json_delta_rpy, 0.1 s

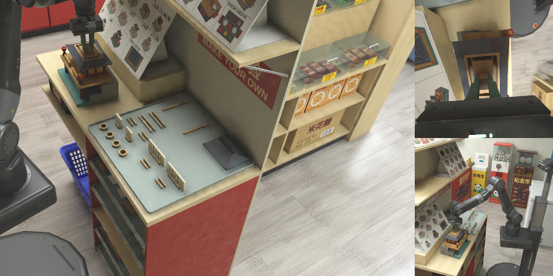R 567 262 180, 0 0 -100, -97 26 0, 17. Base. Camera -240 -1009 1179, 57 44 -69, 70 -70 12

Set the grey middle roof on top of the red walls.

{"arm": {"grip": 0.29}}
